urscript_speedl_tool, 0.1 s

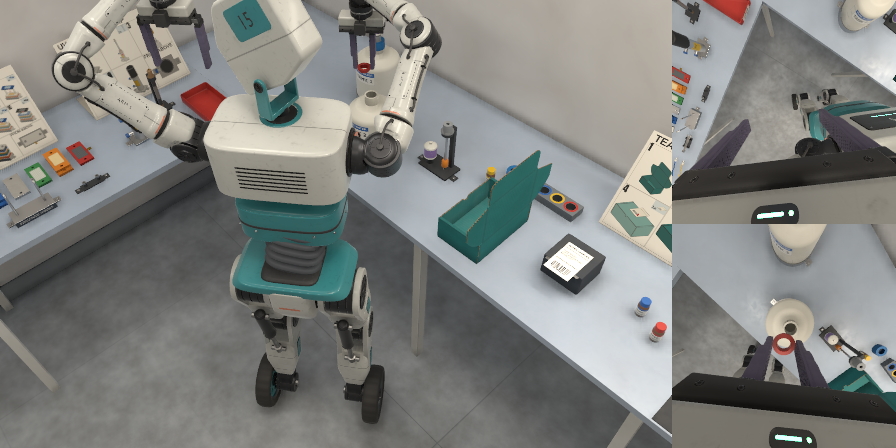R 2 1072 1595, 0 100 0, 98 0 -20, 41. L -463 865 1352, 0 100 0, 98 0 -19, 128. Base. Camera 1413, -6 75 66, 100 8 0

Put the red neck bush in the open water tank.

speedl(in_tool([0.019, 0.048, 0.196, 0.00, 0.00, 0.00]), a=5) # right
rq_move(253) # right
speedl(in_tool([0.000, 0.000, 0.000, 0.00, 0.00, 0.00]), a=5) # left
rq_move(0) # left
set_base([0.000, 0.000, 0.00])
